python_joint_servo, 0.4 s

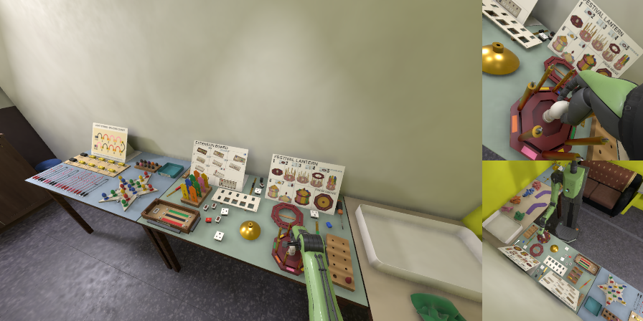R joints 9 4 90 -62 7, 545 -194 872, 0 0 -100, 99 -11 0, 11, tips 1 29 123, 23 64 126, 7 45 69, -10 42 62. Torso joints 837. Base. Camera 138 9 1609, 81 8 -58, 10 -99 0
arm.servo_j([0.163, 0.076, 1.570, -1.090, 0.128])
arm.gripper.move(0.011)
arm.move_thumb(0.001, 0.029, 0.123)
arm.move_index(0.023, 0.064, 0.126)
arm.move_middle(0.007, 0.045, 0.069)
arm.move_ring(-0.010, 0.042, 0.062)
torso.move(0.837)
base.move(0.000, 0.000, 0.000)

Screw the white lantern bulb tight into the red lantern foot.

arm.servo_j([0.161, 0.080, 1.573, -1.094, 0.133])
arm.gripper.move(0.000)
arm.move_thumb(0.015, 0.040, 0.119)
arm.move_index(0.017, 0.053, 0.121)
